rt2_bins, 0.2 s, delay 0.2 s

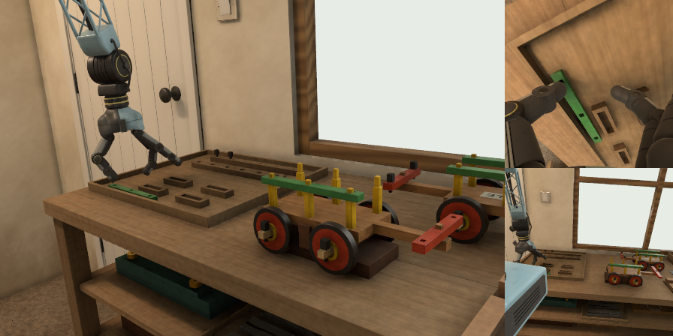R 613 254 867, 5 -1 -100, 95 -31 5, 63, tips 0 -44 170, 30 124 157, 0 42 172, -30 124 157. Camera 123 -890 1181, 60 76 -26, 77 -63 -6

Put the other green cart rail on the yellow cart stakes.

0 128 127 121 128 128 128 149 128 128 128 128 128 128 128 128 128 128 128 128
